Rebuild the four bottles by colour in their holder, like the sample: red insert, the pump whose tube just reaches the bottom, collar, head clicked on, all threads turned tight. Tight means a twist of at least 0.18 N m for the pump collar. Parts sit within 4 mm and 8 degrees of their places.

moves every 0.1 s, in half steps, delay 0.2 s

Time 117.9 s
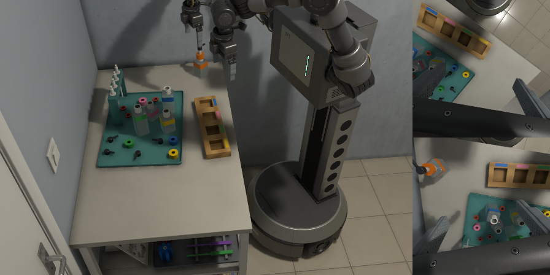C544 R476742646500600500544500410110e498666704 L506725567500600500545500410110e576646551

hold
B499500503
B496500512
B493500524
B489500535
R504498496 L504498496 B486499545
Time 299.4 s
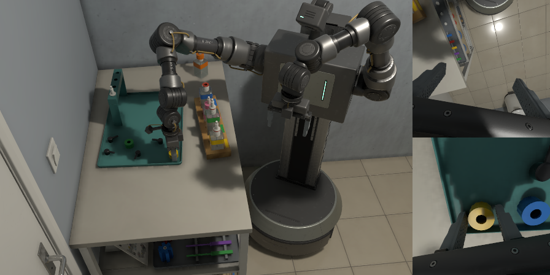C544 R454820554500600500480500598046e452718607 L559752519500600500591500459110e623673551

R500500500500500500487
hold
hold
hold
R502484500500498500500
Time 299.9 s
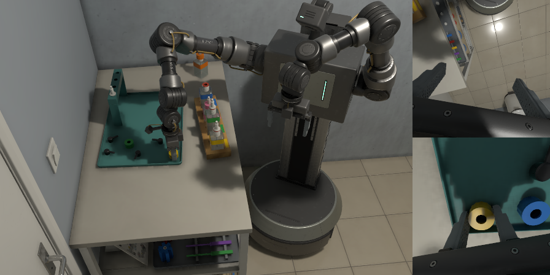C544 R454820554500600500480500598037e452718607 L559752519500600500591500459110e623673551

R506454503500494500500
R526432505500476500500e514462519
R553422511500448500500e522450520
R575420515502426500500e530442519
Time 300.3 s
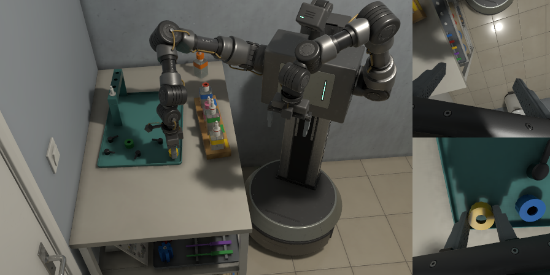C544 R455814554500600499476501597037e454713610 L558752519500600500591500459110e623673551

R587416519502414500500e526450521
R591414519502408500500e526454521
R591414519502406500500e528456519
R591416519502408498500e529460515
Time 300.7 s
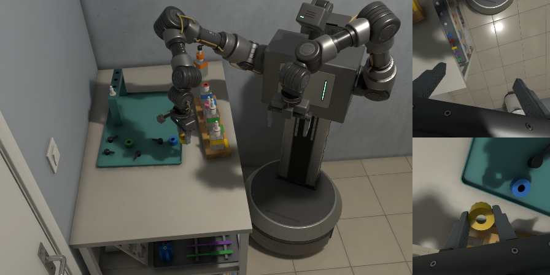C544 R472796557499600499428500569037e459701615 L559752519500600500591500459110e623672551

R591416519502410498500e537454516
R581432516502420498500e539454512
R563458512502436498500e530470505
R541492508500458498500e507494493
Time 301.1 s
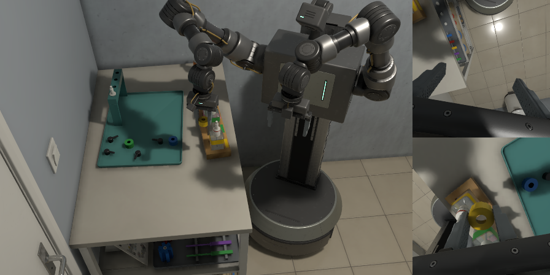C544 R491778561499600500400499508037e467691618 L559752519500600500591500459110e623673551

R522528502500478498500e484522478
R506538501500492498500e478530478
R500522500e487518489
hold
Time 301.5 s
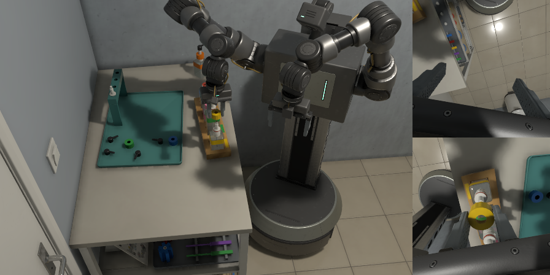C544 R499778563500600500402500480037e466693615 L559752519500600500591500459110e623673551

hold
hold
hold
hold
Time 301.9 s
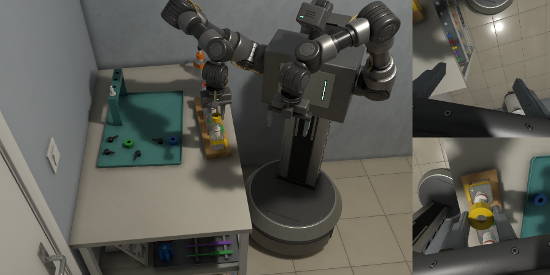C544 R499779563500600500402500480037e465694615 L559752519500600500591500459110e623672551

R498500500
hold
hold
hold
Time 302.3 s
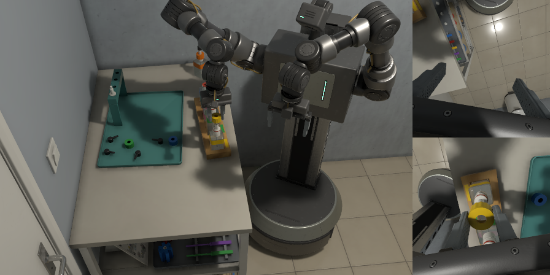C544 R498780563500600500402500480037e465694615 L559752519500600500591500459110e623672551

hold
R500522500
R502542500500500502500
R502548500
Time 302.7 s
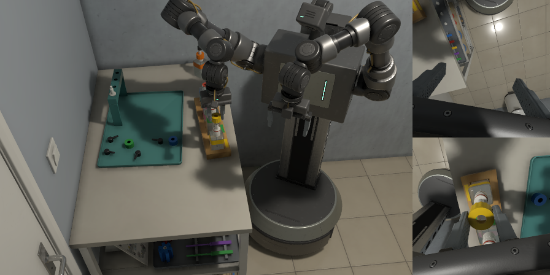C544 R498781563500600500402500480037e465695614 L559752519500600500591500459110e623672551

R500544500
R500540500
R500534500498506500500
R500520500498546500500e491516491
